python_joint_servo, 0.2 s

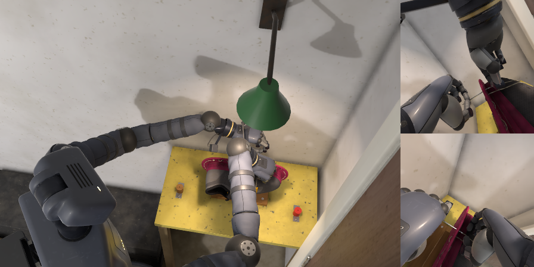R joints 79 2 -81 66 44 -91 102, 648 33 223, 1 18 -98, 79 -60 -10, 5, tips 17 32 106, 18 62 108, 6 44 73, -10 40 66, -21 39 60. L joints 43 25 -34 80 67 -39 -23, 700 92 223, 38 -39 -84, -65 53 -54, 0, tips 18 -39 106, 20 -51 108, 6 -44 69, -10 -41 61, -22 -40 55. Torso joints 769. Base. Camera 119 -448 1487, 28 47 -83, 87 -50 1
right.servo_j([1.380, 0.039, -1.413, 1.158, 0.775, -1.592, 1.783])
right.gripper.move(0.005)
right.move_thumb(0.017, 0.032, 0.106)
right.move_index(0.018, 0.062, 0.108)
right.move_middle(0.006, 0.044, 0.073)
right.move_ring(-0.010, 0.040, 0.066)
right.move_little(-0.021, 0.039, 0.060)
left.servo_j([0.758, 0.439, -0.593, 1.388, 1.164, -0.685, -0.393])
left.gripper.move(0.000)
left.move_thumb(0.018, -0.039, 0.106)
left.move_index(0.020, -0.051, 0.108)
left.move_middle(0.006, -0.044, 0.069)
left.move_ring(-0.010, -0.041, 0.061)
left.move_little(-0.022, -0.040, 0.055)
torso.move(0.769)
base.move(0.000, 0.000, 0.000)

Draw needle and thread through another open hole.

right.servo_j([1.396, 0.018, -1.411, 1.109, 0.789, -1.613, 1.758])
right.move_thumb(0.017, 0.032, 0.107)
right.move_middle(0.006, 0.043, 0.074)
left.servo_j([0.792, 0.435, -0.583, 1.304, 1.246, -0.690, -0.490])
left.move_thumb(0.018, -0.042, 0.105)
left.move_index(0.020, -0.048, 0.106)
left.move_little(-0.021, -0.040, 0.055)
